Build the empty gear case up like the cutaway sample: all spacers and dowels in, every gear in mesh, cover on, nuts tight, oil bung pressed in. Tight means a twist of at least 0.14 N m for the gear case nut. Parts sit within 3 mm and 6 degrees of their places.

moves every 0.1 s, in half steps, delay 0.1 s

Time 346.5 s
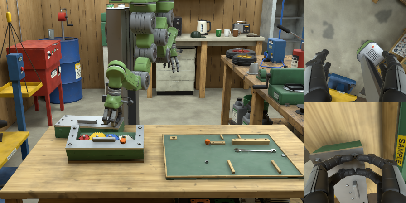C518 R454639601489599504467500406008t518488630i518512630m482508628r482491628e483605667 L532627845500600500542500409126t518574647i518426647m482426647r482574647e515591775

R512502515500616500500i500497499m500501500r500499500
R513502511502614500500
R515502508502606500500t500502499i500498499
R511502505500568500500t500501500i500499500
Rt500499500i500501500
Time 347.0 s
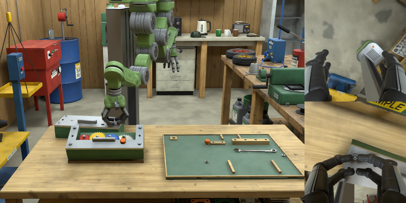C518 R458639604497599512402500480009t518488630i518512630m482509628r482491628e482598667 L532627845500600500542500409126t518574647i518426647m482426647r482574647e515591775

Rt500498500m500501500r500499500
Rt500498500i500502500m500502500r500498500
Rt500497500i500503500m500503500r500497500
Rt500495500i500506500m500507500r500494500
R500498500500500500500t500496500i500504500m500507501r500494501
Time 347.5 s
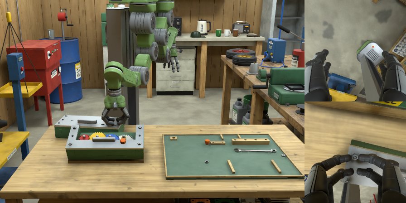C518 R458640604498599512401500484014t518484630i518515630m482511628r482488628e482598667 L532627845500600500542500409126t518574647i518426647m482426647r482574647e515591775

Rm500506502r500495502
Rr500497502
R500500502m500502501r500498501
Rt500500501
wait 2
R494498499500454500500
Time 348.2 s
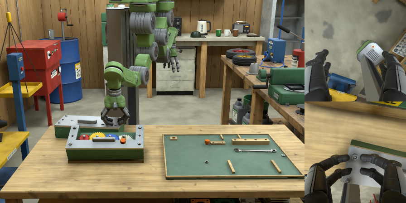C518 R458640604498599512401500484021t518481631i518518630m482518630r482482630e482598667 L532627845500600500542500409126t518574647i518426647m482426647r482574647e515591775

R487498495500410500500
R487498493500394500500
R489498489500392500500
R490498487500394500500
R494500487500394500500
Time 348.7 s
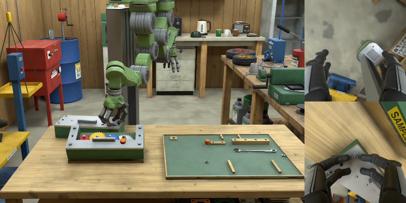C518 R455639602491599508439500421021t518481631i518518630m482518630r482482630e483597668 L532627845500600500542500409126t518574647i518426647m482426647r482574647e515591775

R498500486500392500500
R500500486500394500500
R502498486498394500500
R504500485498394500500
R509500487500394500500
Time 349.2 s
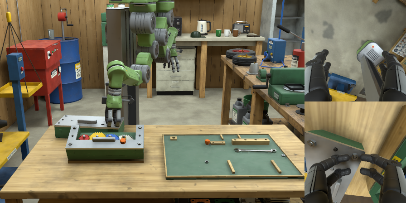C518 R455640597489599495545500411021t518481631i518518630m482518630r482482630e484596672 L532627845500600500542500409126t518574647i518426647m482426647r482574647e515591775

R511498491500394500500
R513500494500392500500
R515500494500392500500
R516500498500394500500
R516500502500394500500
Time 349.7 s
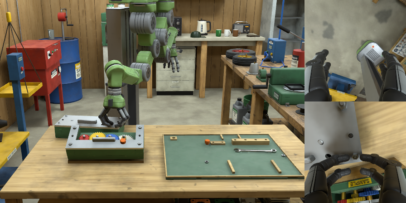C518 R458640594498599488598500482021t518481631i518518630m482518630r482482630e484594673 L532627845500600500542500409126t518574647i518426647m482426647r482574647e515591775

R515498506500392500500
R513498509500392500500
R513500511500394500500
R512500513500394500500
R508500515500392500500e497490492
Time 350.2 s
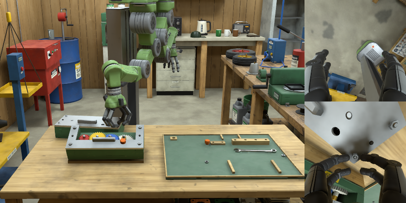C518 R463640596510599493559500581021t518481631i518518630m482518630r482482630e483589672 L532627845500600500542500409126t518574647i518426647m482426647r482574647e515591775

R504500516500392500500e497496490
R500498516500394500500e497494488 Le500502500
R498498516500392500500t500504499i500498500m500498500r500503500
R496500515500392500500t500506499i500496500m500495500r500505500e497492490
R493500513500400500500t500505500i500496500
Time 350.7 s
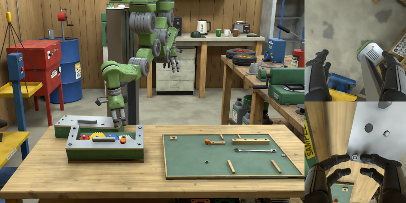C518 R463640601511599503471500596020t518482631i518518630m482518630r482482630e483587670 L532627845500600500541500409126t518574647i518426647m482426647r482574647e515591775

R495498509500438500500t500503500i500496500m500495500r500504500
R498498504502478500500t500499500i500499500m500499500r500501500
Rt500502498i500495497m500495497r500506497
R500500500500508500500t500506496i500490494m500490494r500511494
R504500496498546500500t500508495i500486492m500487492r500513492
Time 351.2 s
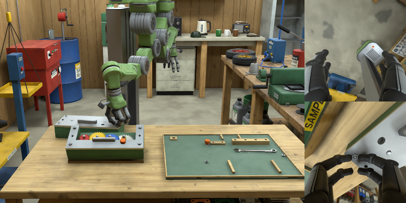C518 R462640603509599509430500572009t518487629i518512629m482511629r482490629e482585669 L532627845500600500541500409126t518574647i518426647m482426647r482574647e515591775

R507500489500586500500t500506497i500489495m500492496r500508496
R506500485500604500500t500509496i500487493m500492496r500508496e500524502
R504500483500608500500t500508496i500487494m500493497r500507497
R500502484500608500500t500506497i500489495m500495498r500505498
R498502484500608500500t500504498i500492496m500497499r500503499
